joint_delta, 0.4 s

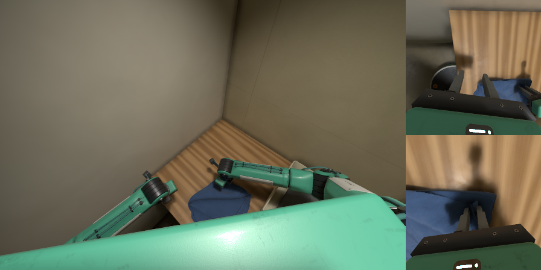R joints 30 35 -76 95 36 -73 18, 431 -173 26, 4 -4 -100, 69 -72 6, 18. L joints 9 31 -54 119 14 -88 84, 380 116 134, 24 -5 -97, 39 -91 15, 44. Torso joints 892. Base. Head -9 52. Camera 129 -12 876, 61 -9 -79, -15 -99 0

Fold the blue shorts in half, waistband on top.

R499496498501497498500490 B500500500 E501501
